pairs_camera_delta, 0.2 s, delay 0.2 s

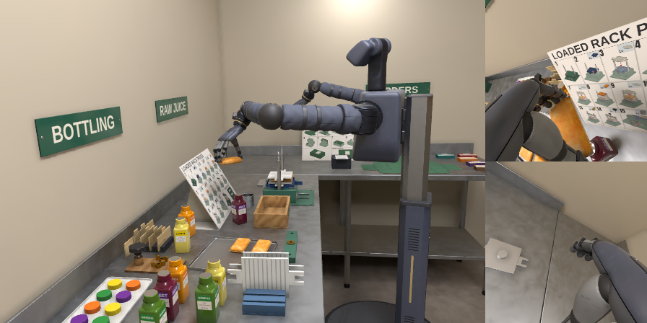R 308 -227 2176, 5 98 21, -90 -5 44, 96, tips 15 -24 116, 21 118 117, 4 118 118, -13 119 114, -27 114 95. L -59 -16 1605, 8 99 14, 89 -13 43, 94, tips 15 8 124, 21 -103 125, 4 -101 125, -12 -101 122, -28 -96 106. Base. Camera 1414, -5 -98 -21

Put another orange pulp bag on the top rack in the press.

R: position x=+0 y=-1 z=+0 rotation rx=+0.0 ry=+0.0 rz=+0.1 thumb thumb_x=+0 thumb_y=+0 thumb_z=+0 middle middle_x=+0 middle_y=+0 middle_z=-1 ring ring_x=+0 ring_y=+0 ring_z=+0 little little_x=-1 little_y=+2 little_z=-2 | L: position x=+31 y=-29 z=+92 rotation rx=+0.5 ry=+8.6 rz=+1.9 grip=-15 thumb thumb_x=-1 thumb_y=-10 thumb_z=+2 index index_x=+0 index_y=+6 index_z=+2 middle middle_x=+1 middle_y=+3 middle_z=+0 ring ring_x=+0 ring_y=+2 ring_z=+0 little little_x=+0 little_y=-1 little_z=-1 | base forward=+0 left=+0 turn_left=+0.0
